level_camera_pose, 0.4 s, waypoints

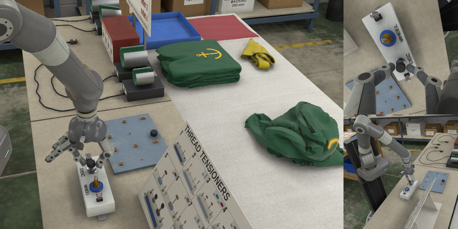R -211 914 991, 0 100 0, -99 0 15, 28, tips 0 -27 176, 30 125 157, 0 25 178, -30 125 157. Base. Camera 1872, 3 59 81, 100 -5 0
R447729498500600500401500515028t500500500i500500500m500500500r500500500 B500500500

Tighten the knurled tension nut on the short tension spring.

R447728498500600500405500468008t500504499i500499502m500494499r500498502
